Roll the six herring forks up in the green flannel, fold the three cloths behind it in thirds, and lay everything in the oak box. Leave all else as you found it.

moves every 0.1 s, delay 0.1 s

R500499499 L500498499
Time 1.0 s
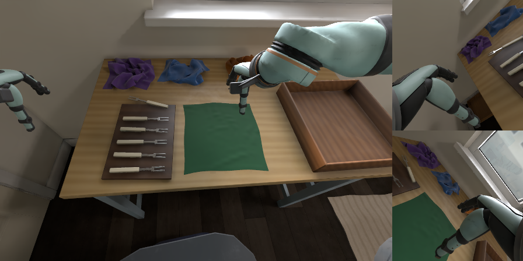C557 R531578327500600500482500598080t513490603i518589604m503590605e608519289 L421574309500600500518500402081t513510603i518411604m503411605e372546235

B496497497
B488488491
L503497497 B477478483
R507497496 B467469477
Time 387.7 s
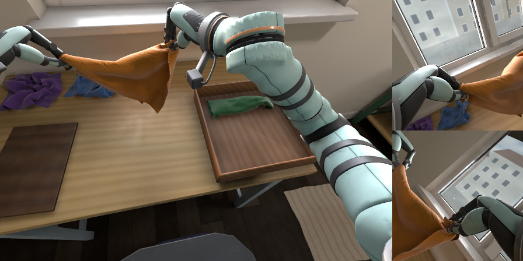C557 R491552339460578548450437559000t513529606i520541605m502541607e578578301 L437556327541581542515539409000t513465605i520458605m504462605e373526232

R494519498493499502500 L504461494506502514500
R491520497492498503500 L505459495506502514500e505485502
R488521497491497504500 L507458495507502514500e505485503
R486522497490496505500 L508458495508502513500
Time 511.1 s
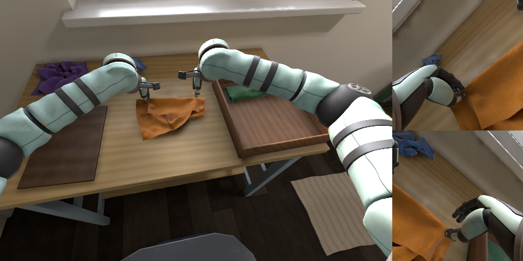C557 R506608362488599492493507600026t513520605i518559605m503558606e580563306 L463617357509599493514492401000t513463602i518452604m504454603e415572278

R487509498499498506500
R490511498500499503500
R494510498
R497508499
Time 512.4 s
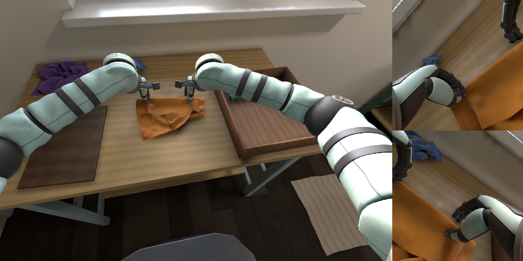C557 R500617361479597491489507599026t513520605i518559605m503558606e577570304 L463617357509599493514492401000t513463602i518452604m504454603e415572278

R499501499
R500502498m500501500
R500503498m500502500
R500498499
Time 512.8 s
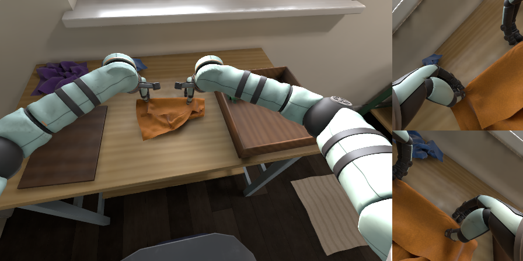C557 R500618362479597491489507599025t513520605i518559605m503558605e576571304 L463617357509599493514492401000t513463602i518452604m504454603e415572278

hold
Rm500501501
hold
hold
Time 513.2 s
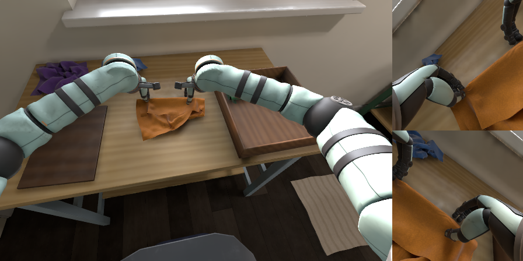C557 R500618361479597491489507599026t513520605i518559605m503558605e577571304 L463617357509599493514492401000t513463602i518452604m504454603e415572278

hold
R500499499
R500500499
R500501498
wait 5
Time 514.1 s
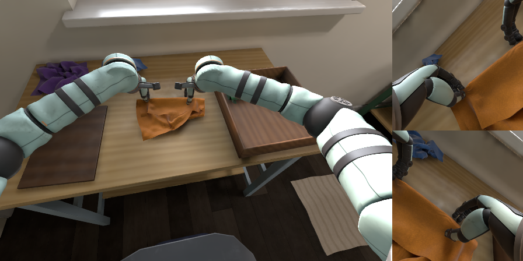C557 R500618362479597491489507599026t513520605i518559605m504559605e577571304 L463617357509599493514492401000t513463602i518452604m504454603e415572278

Rt500502500i500499500
Rt500506499i500497499m500499500
R500501497t500510498i499494499m500498500
Rt501513496i499492498m500496499
R500500497t501507498i500496499m500498500
R500500497t501507498i500495499m500497500
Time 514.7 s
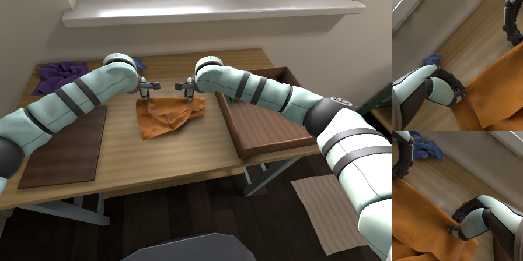C557 R500618361479597491489507599011t513530602i517552604m504557604e577571304 L463617357509599493514492401000t513463602i518452604m504454603e415572278

R500500497m500498500
R500500497
R500500497t500503499i500498499m500498500
R500500497i500498500m500498500
